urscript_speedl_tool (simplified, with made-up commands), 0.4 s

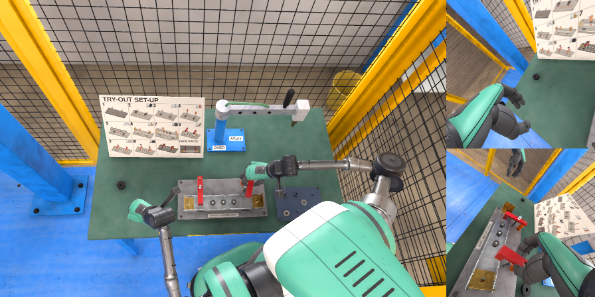R 208 1186 435, 0 100 -2, -98 1 20, 16, tips 15 33 123, 23 64 125, 5 64 125, -10 42 56, -22 42 51. L -193 1168 302, -1 100 0, 87 1 -49, 33, tips 15 -23 125, 23 -71 125, 6 -71 126, -10 -40 66, -21 -39 59. Base. Camera 1336, 7 89 44, 100 -8 0

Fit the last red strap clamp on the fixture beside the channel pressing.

right: speedl(in_tool([0.020, 0.017, 0.047, -0.01, -0.07, -0.53]), a=5)
right: rq_move(252)
right: set_thumb([0.000, 0.000, 0.000])
right: set_index([0.000, 0.000, 0.000])
right: set_middle([0.000, 0.000, 0.000])
right: set_ring([0.000, 0.000, 0.000])
right: set_little([0.000, 0.000, 0.000])
left: speedl(in_tool([0.000, 0.000, 0.000, 0.00, 0.00, 0.00]), a=5)
left: rq_move(168)
left: set_thumb([0.000, 0.000, 0.000])
left: set_index([0.000, 0.000, 0.000])
left: set_middle([0.000, 0.000, 0.000])
left: set_ring([0.000, 0.000, 0.000])
left: set_little([0.000, 0.000, 0.000])
set_base([0.000, 0.000, 0.000])
